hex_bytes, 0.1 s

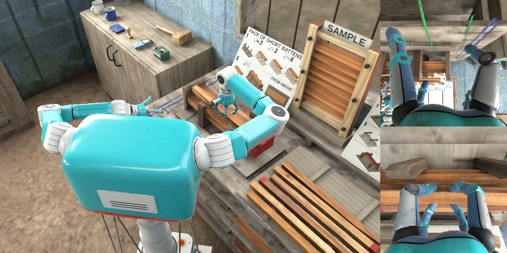R 104 1107 1174, 0 100 0, 13 0 99, 42, tips 0 -26 121, 25 0 121, 0 29 122, -28 0 122. L -253 1160 1240, 61 64 47, -79 54 29, 100, tips 0 57 123, 90 0 114, 0 -57 123, -90 0 114. Base. Camera 2093, -4 71 70, 100 6 0

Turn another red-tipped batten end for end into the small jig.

82382084C800800800C838008008008008008008008008008008007F3800800800800800800356800800800800800800800800800800800800800800800
